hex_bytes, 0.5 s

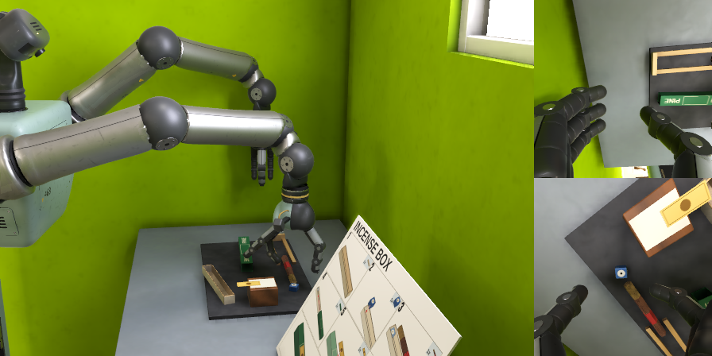R 58 559 1253, -1 100 0, -93 -1 36, 71, tips 0 -52 145, 23 103 129, 0 38 140, -23 102 129. L -14 466 1619, 0 100 0, -1 0 -100, 39, tips 0 29 145, 23 -28 147, 0 -28 147, -23 -28 147. Base. Camera 637, 0 28 96, 100 0 0

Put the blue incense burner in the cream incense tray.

7EC7E28837FA7FD856A748008A674380080080080077F7CE800800800800800800800800800B03800800800800800800800800800800800800800800800
